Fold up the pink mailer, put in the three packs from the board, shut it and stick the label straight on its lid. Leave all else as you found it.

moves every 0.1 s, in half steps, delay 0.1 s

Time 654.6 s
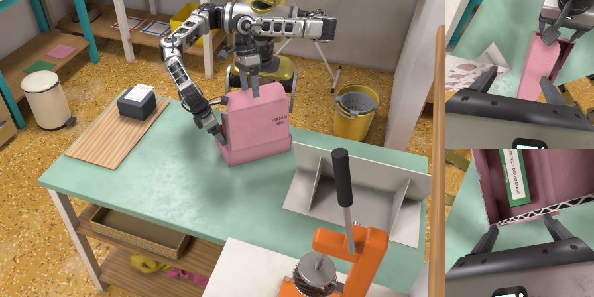C544 R491742525539591514533500406094e447689585 L518694521511594468469534589090e578659561

R501522496500500502500 L508506483500498500500
R501530496 L504514493
R500528498 L496522511
R498520500 L486536536
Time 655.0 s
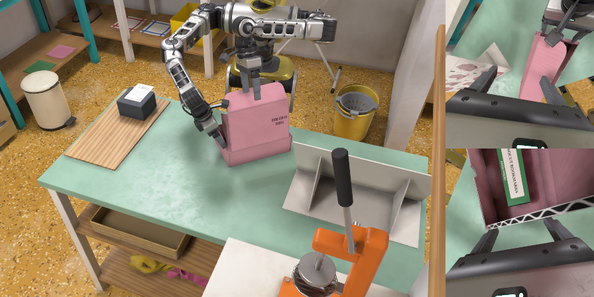C544 R492746524538591514534500406094e448691585 L519696519512594468468534589090e579660560

L481554551
L481564553500500500500
L482568545e499520494
L486572536e495522493
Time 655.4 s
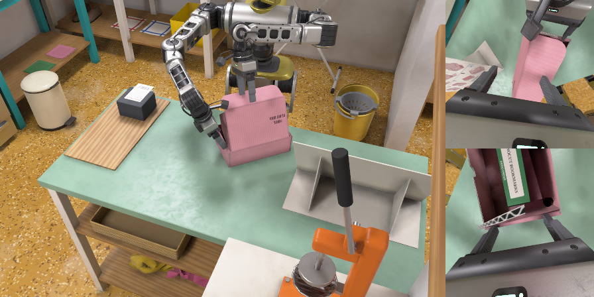C544 R492746524539591514533500406094e449691585 L515707530511594467468534588090e579664558

L488574526e496530491
L492574517e496532491
L496572507e495530493
L499568496
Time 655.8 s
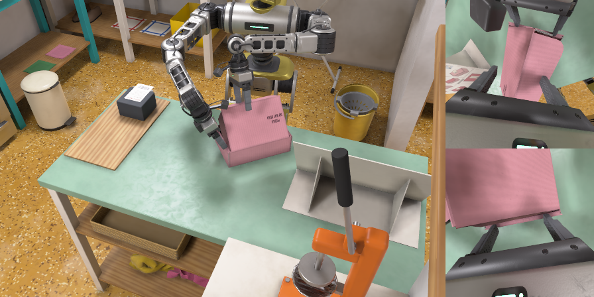C544 R492746524539591514533500406094e449691585 L513720536511594468468534588090e579669557

L502564490
L502552492
L501542494
L498534498
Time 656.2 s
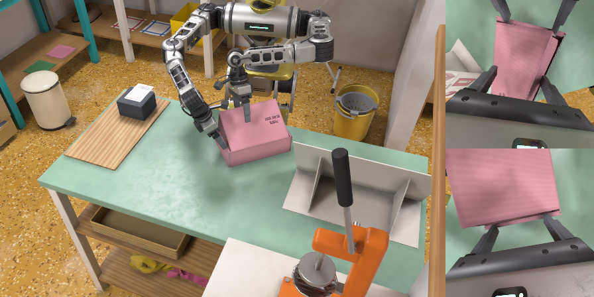C544 R492746524539591514533500406094e449692585 L512733537511594468468534589090e578675555

L498528498
L498524500
L497520504
L492512517
